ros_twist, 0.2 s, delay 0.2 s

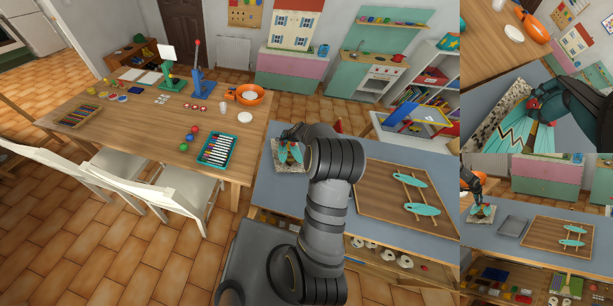R 594 84 58, -1 0 -100, 98 18 -1, 12, tips 10 26 104, 21 50 106, 3 52 105. Base. Camera 9 183 671, 57 19 -80, 32 -95 0

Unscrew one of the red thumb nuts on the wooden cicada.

twist: {linear: {x: 0.002, y: 0.000, z: 0.000}, angular: {x: 0.03, y: -0.02, z: 0.03}}
gripper: {position: 0.000}
thumb: {thumb_x: 0.000, thumb_y: 0.000, thumb_z: 0.000}
index: {index_x: 0.000, index_y: 0.000, index_z: 0.000}
middle: {middle_x: 0.000, middle_y: 0.000, middle_z: 0.000}
cmd_vel: {linear: {x: 0.000, y: 0.000}, angular: {z: 0.00}}
